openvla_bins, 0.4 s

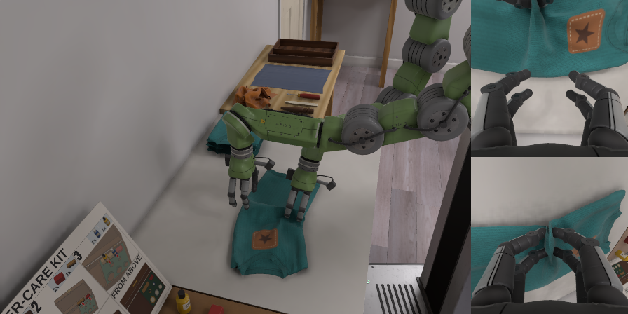R 174 173 1288, -22 94 27, -27 21 -94, 4, tips 18 -10 144, 18 10 144, -18 11 144, -18 -7 143. L 26 112 1268, 5 82 57, -30 56 -77, 60, tips 18 38 147, 18 -38 147, -18 -38 147, -18 38 147. Base. Camera 916, -5 -82 -57

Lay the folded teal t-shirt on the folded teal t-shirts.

128 128 128 125 128 131 0 128 128 128 128 128 127 128 128 128 128 128 128 133 138 149 128 128 128 122 128 128 128 128 128 128 128 128 128 128 128 128 128 128 128
